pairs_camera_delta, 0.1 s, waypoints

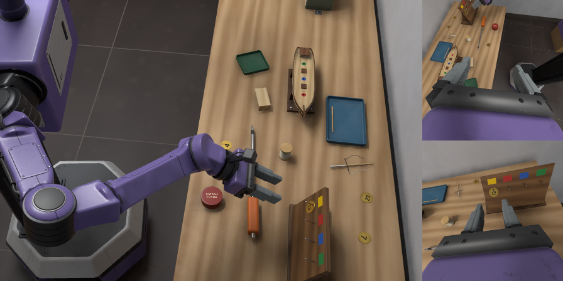R 146 111 1200, 84 40 38, -11 79 -60, 41. L -14 -430 1368, 6 100 4, -99 5 15, 94. Base. Camera 1170, 1 -60 -80

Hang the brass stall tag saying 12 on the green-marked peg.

R: position x=+32 y=+18 z=+15 rotation rx=+0.5 ry=+2.3 rz=-1.1 | L: position x=+0 y=+0 z=+0 | base forward=+1 left=+0 turn_left=+0.0
